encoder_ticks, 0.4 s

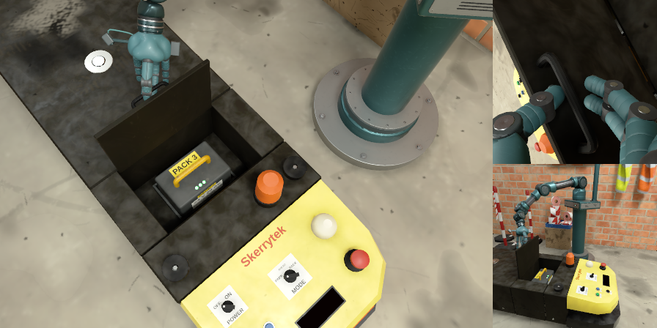R joints -5 95 41 -47 24 116, 737 295 512, 8 67 -73, 14 -74 -66, 19, tips 0 -20 144, 35 102 129, 12 17 147, -12 17 147, -35 102 129. Camera 482 829 1350, 0 -40 -92, -100 -6 3
1986,3129,2519,1518,2319,3373,19,0,-20,144,35,102,129,12,17,147,-12,17,147,-35,102,129

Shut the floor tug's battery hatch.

1981,3122,2533,1523,2313,3371,4,0,-12,144,35,102,129,12,9,147,-12,9,147,-35,102,129
